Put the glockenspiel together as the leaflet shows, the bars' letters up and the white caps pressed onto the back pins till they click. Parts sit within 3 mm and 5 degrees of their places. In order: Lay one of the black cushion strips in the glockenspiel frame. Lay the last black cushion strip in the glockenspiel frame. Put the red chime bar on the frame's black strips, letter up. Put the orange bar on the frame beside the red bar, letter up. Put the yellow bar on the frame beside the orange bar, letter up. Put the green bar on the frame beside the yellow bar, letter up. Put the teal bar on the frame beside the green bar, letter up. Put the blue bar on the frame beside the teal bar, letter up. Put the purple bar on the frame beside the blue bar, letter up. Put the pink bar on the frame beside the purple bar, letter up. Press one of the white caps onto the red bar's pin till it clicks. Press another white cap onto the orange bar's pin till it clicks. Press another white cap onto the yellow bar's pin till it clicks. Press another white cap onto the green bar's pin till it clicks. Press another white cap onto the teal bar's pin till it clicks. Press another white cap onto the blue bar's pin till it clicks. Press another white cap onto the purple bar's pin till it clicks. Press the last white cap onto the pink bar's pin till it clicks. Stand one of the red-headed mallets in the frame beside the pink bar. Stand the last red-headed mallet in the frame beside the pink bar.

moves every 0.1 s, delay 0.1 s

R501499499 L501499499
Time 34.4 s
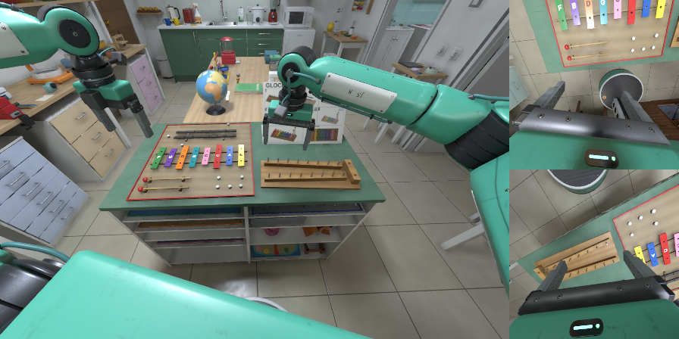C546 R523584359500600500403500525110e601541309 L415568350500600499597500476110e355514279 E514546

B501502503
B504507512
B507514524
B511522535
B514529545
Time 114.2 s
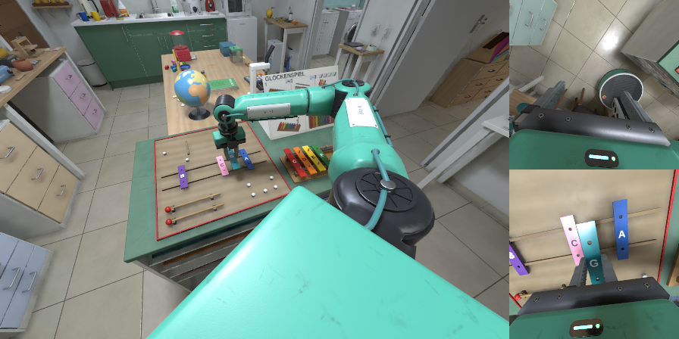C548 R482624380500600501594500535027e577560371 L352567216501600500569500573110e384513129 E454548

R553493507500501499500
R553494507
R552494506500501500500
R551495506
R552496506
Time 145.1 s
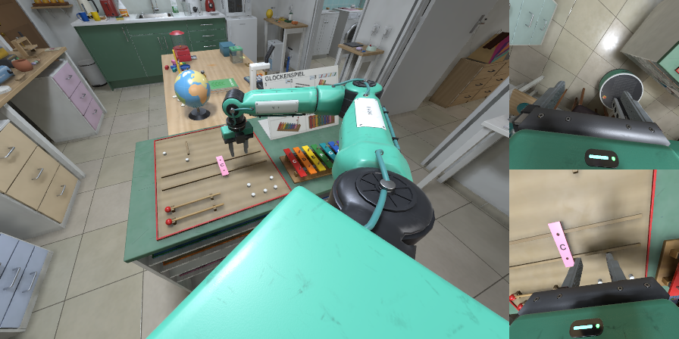C548 R478624383501600500593499536046e567561374 L352567217501600500569500573110e384513129 E454548

R465508495
R478512496
R490515498
R498510499
hold
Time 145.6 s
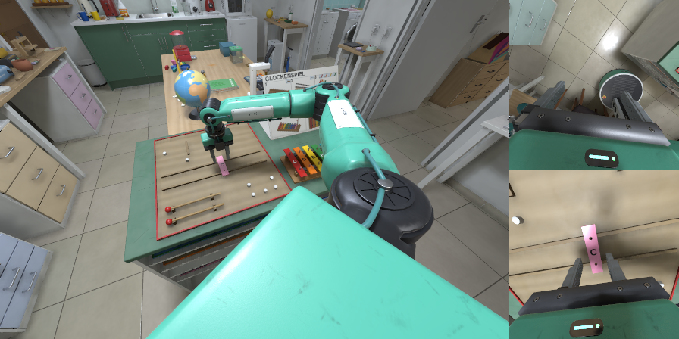C548 R464630381500600500593500536046e557565376 L352567216501600500569500573110e384513129 E454548

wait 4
R501499500
hold
R501499500
hold
R501499500
hold
R501503500
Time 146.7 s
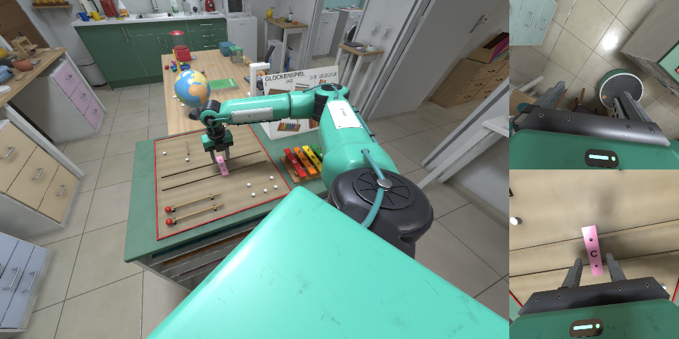C548 R464630382500600501593500536046e557565376 L352567216501600500569500573110e384513129 E454548

R501510500
R501515499
R501515499
R501513500
R500510500500499500500e495500501
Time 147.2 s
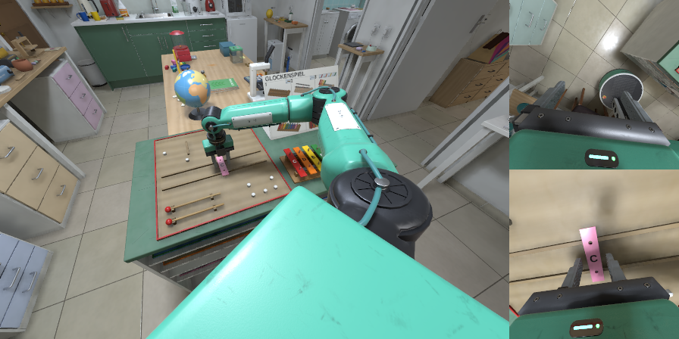C548 R464638382500600501593500536046e556567376 L352567216501600500569500573110e384513129 E454548

R501508499e495499501
R501504499500500500500e497502500
R501502499
hold
hold
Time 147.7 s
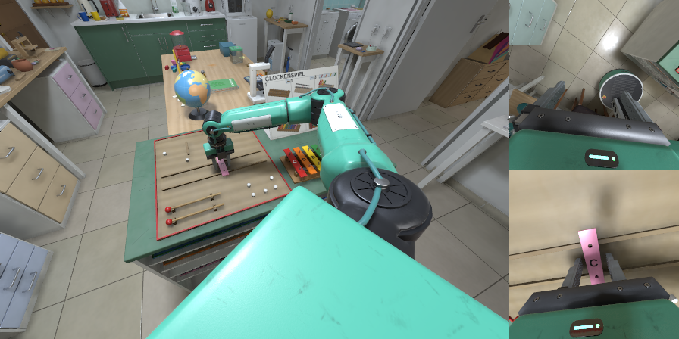C548 R464640382500600500593500537046e556568376 L352567216501600500569500573110e384513129 E454548

R500500500500500500460
R501500500500500500460
R501499499500500500460
R501499499500500500490
R501499500500500500490
R501499500500500500490
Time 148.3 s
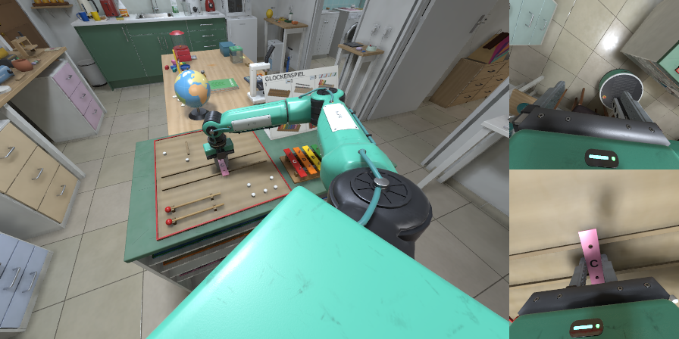C548 R464641382501600500593499537027e556568376 L352567216501600500569500573110e384513129 E454548

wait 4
R500487499
R502475500
R512469501
R524469503
R537478505
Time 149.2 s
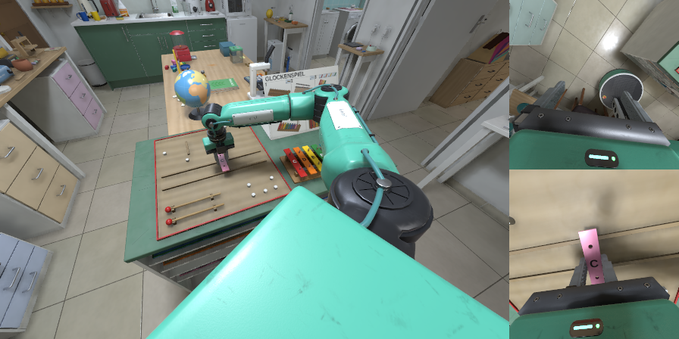C548 R468630382500600500593500537027e562563376 L353567216501600500569500573110e385513129 E454548

R547487507500501500500
R551492507
R551493506
R551493506499501500500
R551493507
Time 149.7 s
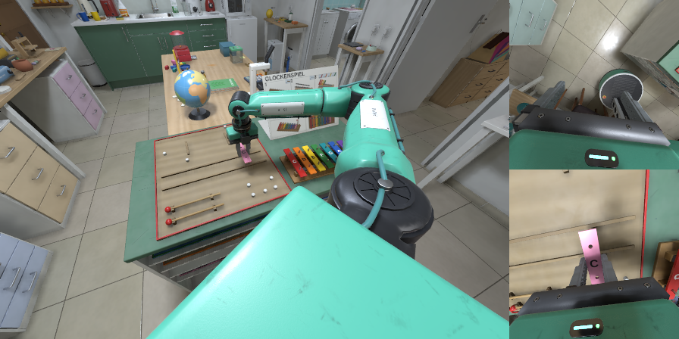C548 R494624386500600500593500536027e587559366 L352567216501600500569500573110e384513129 E454548

R551494507500501499500
R550495507
R551495507500501500500
R551495506
R551496507
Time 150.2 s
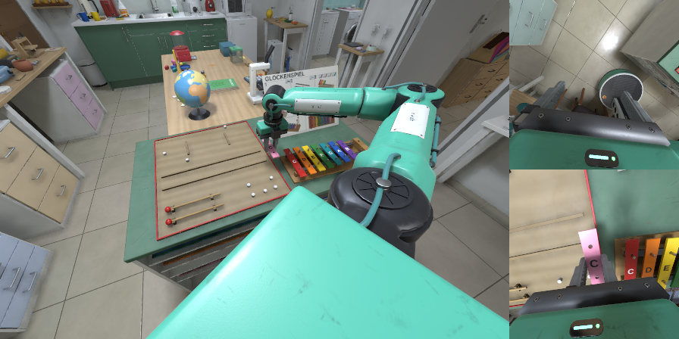C548 R522621390500600500594500534027e608555351 L352567217501600500569500573110e384513129 E454548

R551497507e529496471
R551498507500501500500e527498470
R552498507
R551499507
R551500506500501499500
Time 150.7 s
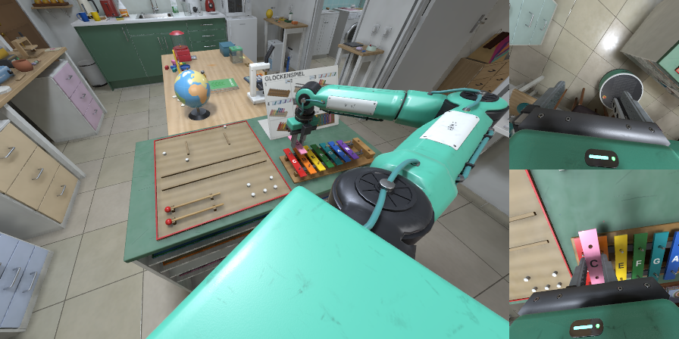C548 R550620394500600500594500533027e622552334 L352567217501600500569500573110e384513129 E454548

R551499507
R551499507e514499476
R552499507501501500500
R551499506
R551500506
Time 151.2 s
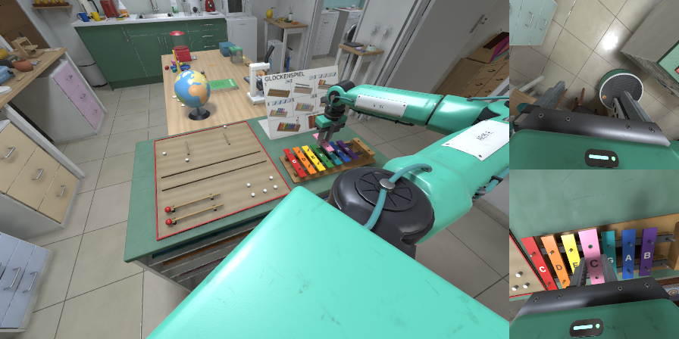C548 R579621399500600500595500532027e630550321 L352567217501600500569500573110e384513129 E454548

R551499507e506499486
R550499507500501499500e505501488
R550500506e504500490
R544501506500501500500e503502493
R537503504
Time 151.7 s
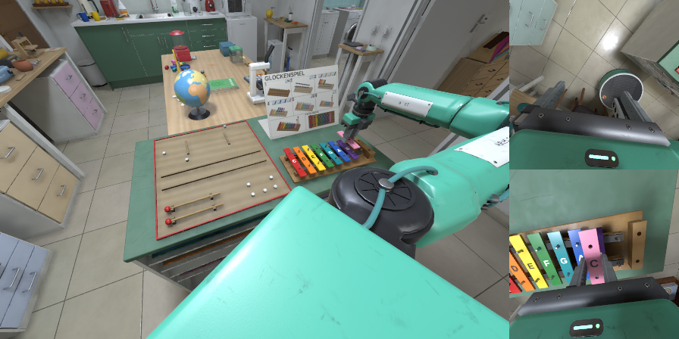C548 R606621402500600500595500531027e632550315 L352567217501600500569500572110e384513129 E454548

R524509502
R511513501
R503509500
hold
hold
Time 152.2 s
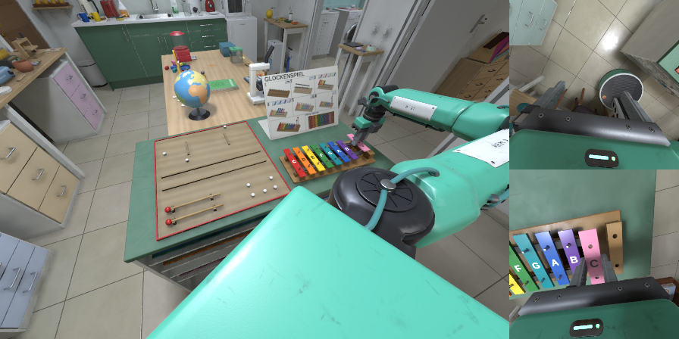C548 R615627404500600500595500530027e632551315 L352567217501600500569500573110e383513129 E454548

hold
hold
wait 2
R499499498
hold
hold
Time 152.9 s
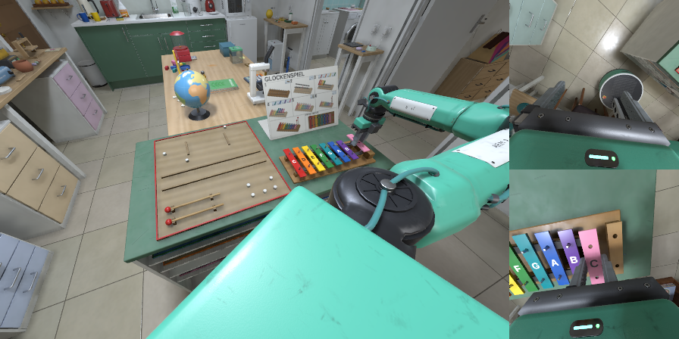C548 R615627404500600500595500530027e632551315 L352567217501600500569500573110e383513129 E454548

hold
hold
R501502499
R501504499
R500504499
R500504499
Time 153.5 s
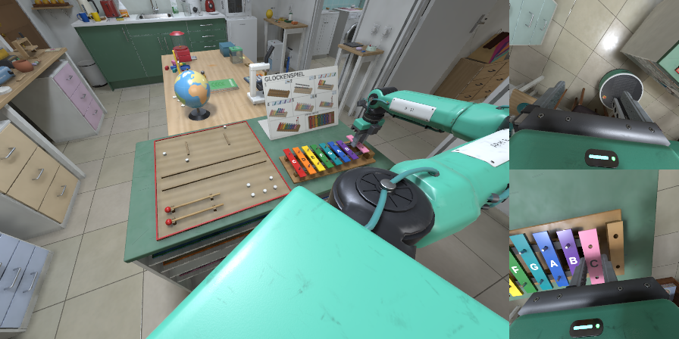C548 R615628404500600500595500530027e632551315 L352567217501600500569500573110e383513129 E454548

R500504499
R500504499
R500504499
R500504499
R500504499
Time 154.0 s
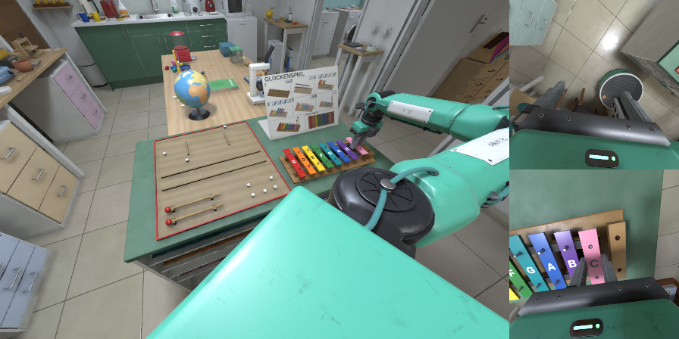C548 R615631404500600500595500530027e632551316 L352567217501600500569500573110e383513129 E454548

R500504499
R501504499
R501503499
R500501499
hold
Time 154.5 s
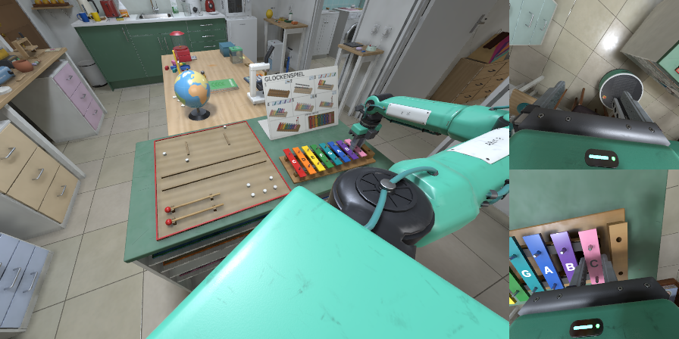C548 R615634404500600500595500530027e632552316 L352567217501600500569500573110e383513129 E454548

hold
R500499499500500500510
R500499499500500500507
hold
hold
hold
